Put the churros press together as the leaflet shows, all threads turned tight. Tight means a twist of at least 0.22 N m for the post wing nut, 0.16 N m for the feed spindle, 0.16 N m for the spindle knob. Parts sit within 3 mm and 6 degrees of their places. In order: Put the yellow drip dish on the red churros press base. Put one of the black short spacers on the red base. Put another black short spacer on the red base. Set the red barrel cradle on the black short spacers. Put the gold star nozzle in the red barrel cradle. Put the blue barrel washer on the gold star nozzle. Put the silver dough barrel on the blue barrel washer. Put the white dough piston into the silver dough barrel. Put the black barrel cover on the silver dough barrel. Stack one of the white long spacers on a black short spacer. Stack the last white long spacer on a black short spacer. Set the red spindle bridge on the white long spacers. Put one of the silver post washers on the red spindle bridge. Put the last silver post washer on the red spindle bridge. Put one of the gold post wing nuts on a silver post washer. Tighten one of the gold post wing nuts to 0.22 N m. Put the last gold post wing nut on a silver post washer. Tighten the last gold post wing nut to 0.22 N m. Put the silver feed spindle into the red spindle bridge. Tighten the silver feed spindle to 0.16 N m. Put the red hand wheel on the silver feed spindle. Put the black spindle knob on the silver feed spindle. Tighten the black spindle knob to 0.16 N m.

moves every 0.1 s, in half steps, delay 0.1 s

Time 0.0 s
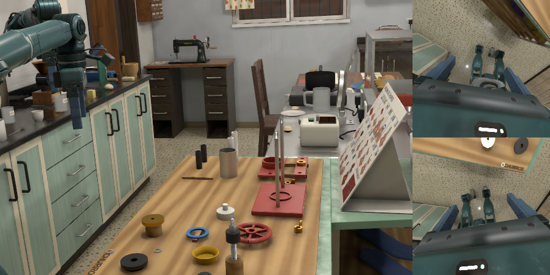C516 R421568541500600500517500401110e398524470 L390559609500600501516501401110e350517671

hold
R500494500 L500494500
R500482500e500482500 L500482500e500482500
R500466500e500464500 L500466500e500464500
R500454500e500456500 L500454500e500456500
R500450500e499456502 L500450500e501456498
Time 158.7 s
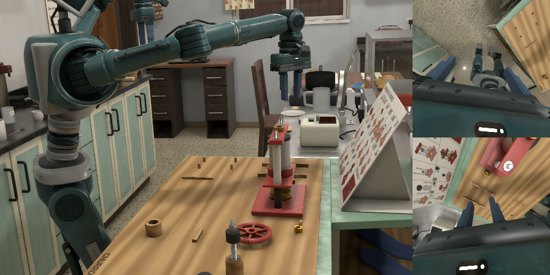C516 R556574607499600501414500449035e491528572 L445541704500600501535501406110e394499756

R496546494492518499500
R495572491487528499500
R496590489486536498500
R494598489484538497500
R492600488484538497500
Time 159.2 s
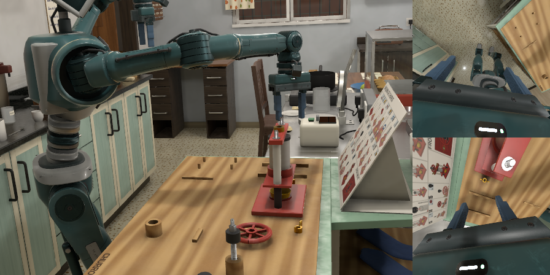C516 R555594604500599489403497475063e492535571 L445541704500600501535501406110e394499756

R491600490484540497500
R492600488482540496500
R494594489484538497500
R493586490486534498500
R493566492488526497500
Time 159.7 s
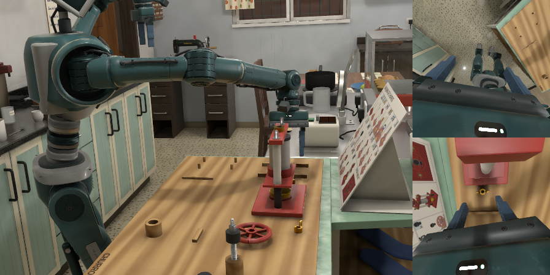C516 R553621601495597475401498511063e494547578 L445541704500600501535501406110e394499756

R495544496492518499500
R499520497
R500506500
hold
hold
hold
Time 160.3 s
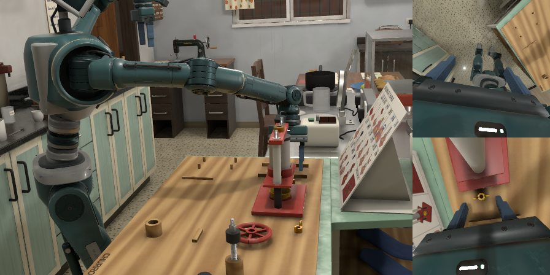C516 R553627601494596472402499519063e494551581 L445541704500600501535501406110e394499756

R500514496
R497528492498502499500
R496534489
R498532490501500498500
R500526491
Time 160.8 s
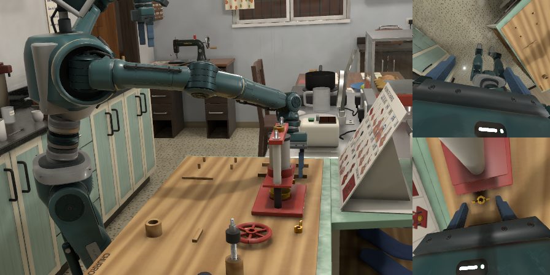C516 R552633599494596471402500520063e494554581 L445541704500600501535501406110e394499756

R498518495
R501510498
hold
hold
R497500501500500500467
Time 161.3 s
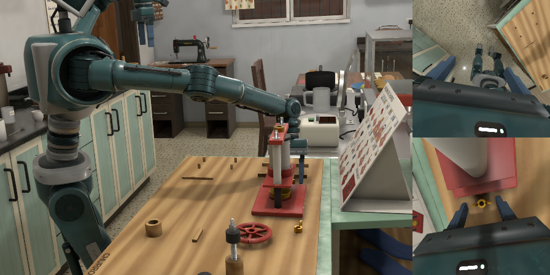C516 R552636598495596472402500520063e494556581 L445541704500600501535501406110e394499756

hold
hold
hold
hold
hold
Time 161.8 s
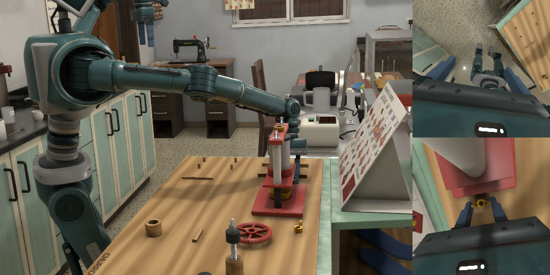C516 R552636598495596472402500520041e494556581 L445541704500600501535501406110e394499756

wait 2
R502476505
R503452508
R503428508
R500414504e501446487 Le500500500
R500404500
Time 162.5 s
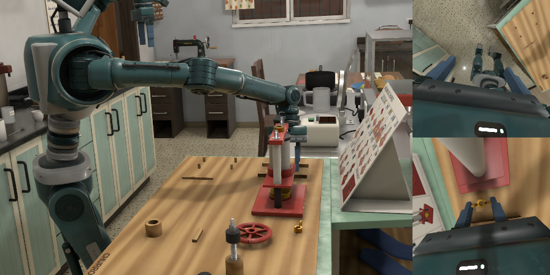C516 R553621600495596472402501520041e494547578 L445541704500600501535501406110e394499756

R500402500499500502500
R500404500
R500402500
R497402497
R496404494500498500500
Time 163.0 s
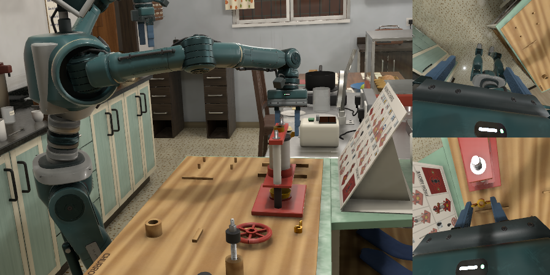C516 R553597599495596471402500520041e493536575 L445541704499600501535501406110e394499756

R492416483500482500500
R487430470500464500500
R480438456500448500500
R475448447499438502500
R478472455499436502500
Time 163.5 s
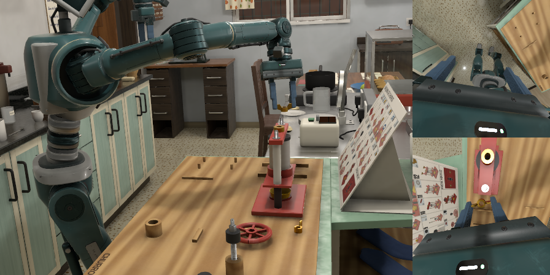C516 R548575590506596471402501482041e486525560 L445541704499600501535501406110e394499756

R487498470500442500500
R496514485500458500500
R500518496500474500500e490502483
R500514500500488500500
R500506500500496500500
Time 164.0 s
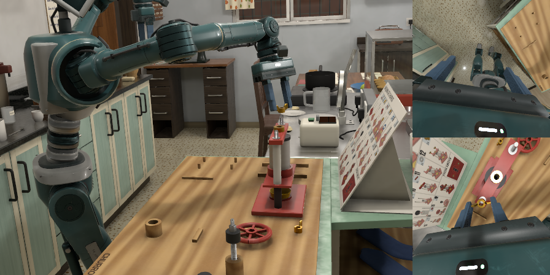C516 R547577586516596475414501450041e481526551 L445541704500600501535501406110e394499756

hold
hold
hold
R500508500
R500516500
R500518500
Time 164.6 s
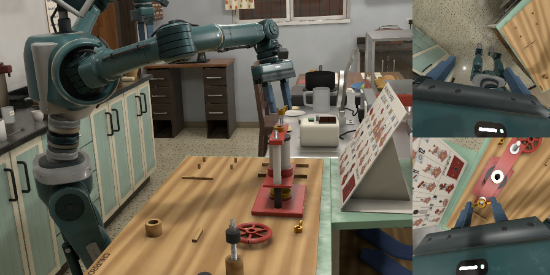C516 R547579586516596475414501449041e481526550 L445541704500600501535501406110e394499756

R500516500
hold
R500502500
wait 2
R500506500
R500510500
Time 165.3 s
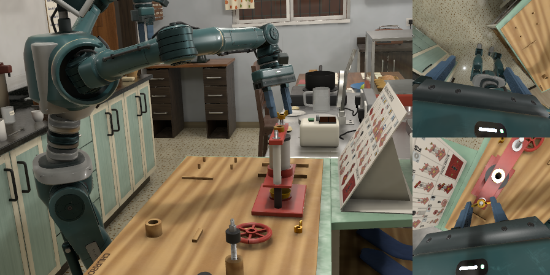C516 R547581586516596475414501449041e481527550 L445541704500600501535501406110e394499756

R500512500
R500510500
hold
R500502500
hold
